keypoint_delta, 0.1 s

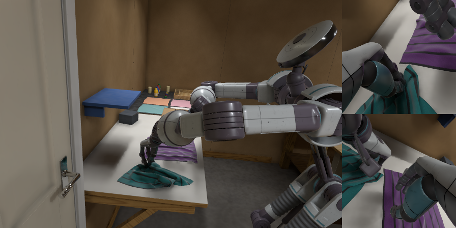R 63 553 1183, 0 100 0, -91 0 41, 42, tips 21 27 153, 30 89 155, 6 90 154. L -72 649 1120, 0 100 0, 69 0 -73, 0, tips 21 -50 154, 31 -60 154, 7 -60 154. Base. Camera 1509, 2 32 95, 100 -7 0

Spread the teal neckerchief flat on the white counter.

R500500500503501498495501502t500500500i500500500m500500500 L500492500t504470487i497519491m500510495 B500500500
